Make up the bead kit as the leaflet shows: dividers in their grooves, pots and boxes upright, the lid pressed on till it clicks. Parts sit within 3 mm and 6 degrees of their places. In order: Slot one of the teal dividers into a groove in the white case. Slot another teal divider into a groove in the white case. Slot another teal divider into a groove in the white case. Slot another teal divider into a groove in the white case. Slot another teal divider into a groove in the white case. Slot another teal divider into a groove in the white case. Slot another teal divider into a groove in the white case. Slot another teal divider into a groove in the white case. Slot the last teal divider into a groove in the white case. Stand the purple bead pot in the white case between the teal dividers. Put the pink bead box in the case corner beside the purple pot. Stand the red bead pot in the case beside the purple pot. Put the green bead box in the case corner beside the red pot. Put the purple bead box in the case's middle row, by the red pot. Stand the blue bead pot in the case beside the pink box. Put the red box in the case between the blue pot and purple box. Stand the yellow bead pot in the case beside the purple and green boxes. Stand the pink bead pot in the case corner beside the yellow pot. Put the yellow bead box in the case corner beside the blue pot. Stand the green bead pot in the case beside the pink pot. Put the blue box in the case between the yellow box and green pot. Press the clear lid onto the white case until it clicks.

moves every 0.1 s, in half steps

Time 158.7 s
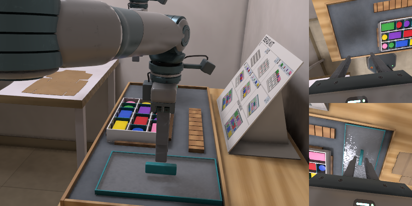C521 R507595420500600500491500400032e460517349 L487572553500600499490499401079e441507626

hold
hold
hold
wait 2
L498496496
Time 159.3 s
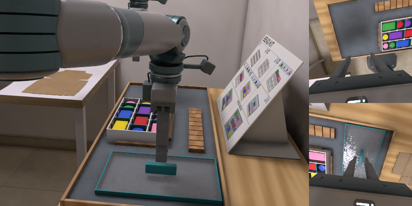C521 R507595420500600500491500400032e460517350 L487572554500600500490500401079e441507626

hold
hold
hold
hold
R496510498
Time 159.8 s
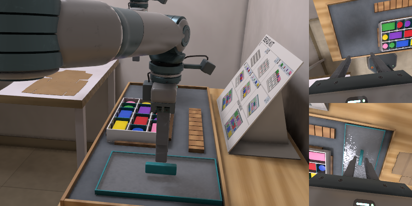C521 R507595420500600500491500400032e460517350 L487572554500600500490500401079e442507626

R496522498
R496534496
R498536498
R498532498
